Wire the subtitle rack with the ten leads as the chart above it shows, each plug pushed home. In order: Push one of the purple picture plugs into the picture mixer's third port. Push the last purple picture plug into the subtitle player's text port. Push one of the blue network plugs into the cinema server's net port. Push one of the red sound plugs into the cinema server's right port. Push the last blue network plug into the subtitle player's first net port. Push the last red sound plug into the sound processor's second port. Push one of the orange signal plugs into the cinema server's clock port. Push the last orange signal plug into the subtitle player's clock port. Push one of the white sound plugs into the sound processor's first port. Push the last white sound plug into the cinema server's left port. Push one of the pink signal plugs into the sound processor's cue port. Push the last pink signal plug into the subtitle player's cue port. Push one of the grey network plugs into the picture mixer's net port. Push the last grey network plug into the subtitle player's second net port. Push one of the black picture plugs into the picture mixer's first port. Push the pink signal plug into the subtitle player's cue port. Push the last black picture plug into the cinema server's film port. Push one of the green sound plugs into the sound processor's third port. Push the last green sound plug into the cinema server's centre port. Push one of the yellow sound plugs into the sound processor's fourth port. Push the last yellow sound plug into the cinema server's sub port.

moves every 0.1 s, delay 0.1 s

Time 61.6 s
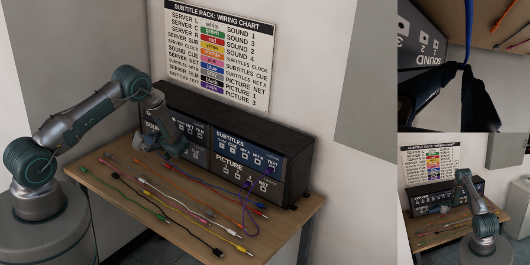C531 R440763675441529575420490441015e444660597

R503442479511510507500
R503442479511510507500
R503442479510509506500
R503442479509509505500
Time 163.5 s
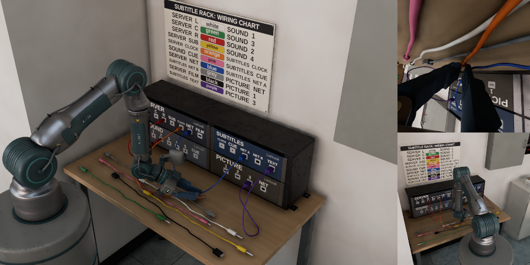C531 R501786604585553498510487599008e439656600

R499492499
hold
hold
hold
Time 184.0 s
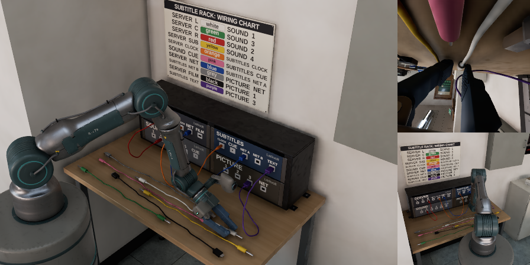C531 R531789556569554452563486576014e459664575

R499500501
hold
hold
hold
R499492500
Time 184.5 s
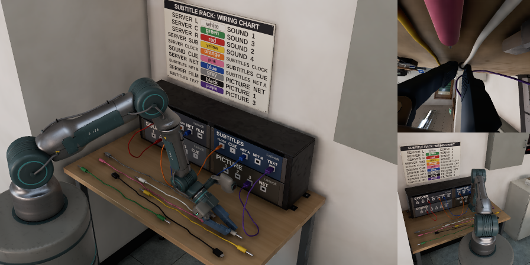C531 R531789556570553452563485576013e459664575

R499486500
R499483499
R498487499
hold
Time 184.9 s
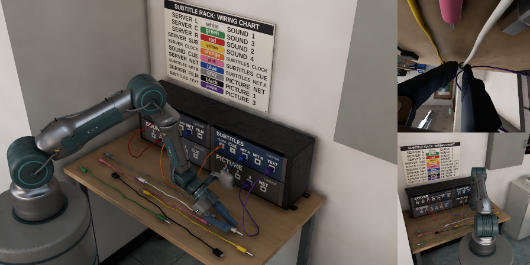C531 R531785556570554453563485576013e458659574

hold
R499499500500500500490
hold
hold
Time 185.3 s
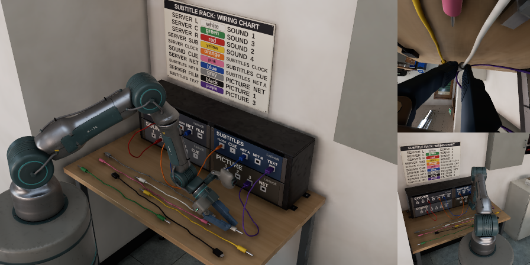C531 R531784556570554453563485576013e458659574

hold
hold
R491491506498497497500
R483482514496495495500
R474471524495493493500
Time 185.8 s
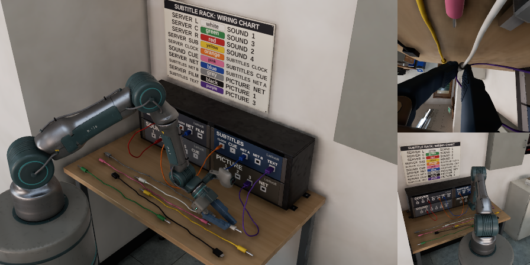C531 R528781558573551454560485579013e456657577

R469465530495492492500
R467461533495492492500
R468459533495492493500
R470458534496492493500
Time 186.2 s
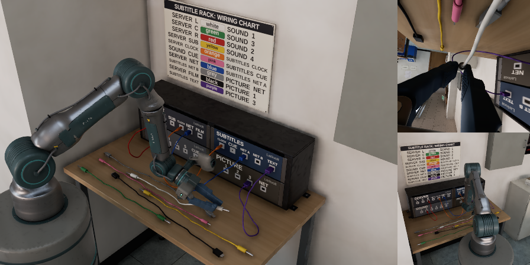C531 R516767572583540460548485586013e445648586

R470457534496492493500
R470456535497492493500
R470455536497491493500
R470455536498491494500
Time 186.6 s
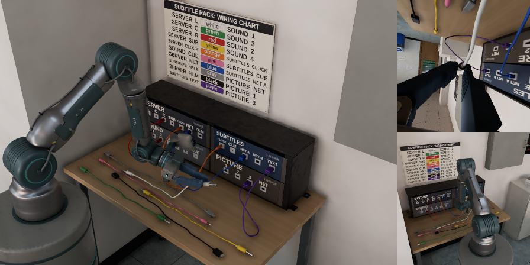C531 R505749586590530470536485592013e431637592

R471455536498491494500
R471454537498491495500
R471455537498490495500
R471455537499490495500
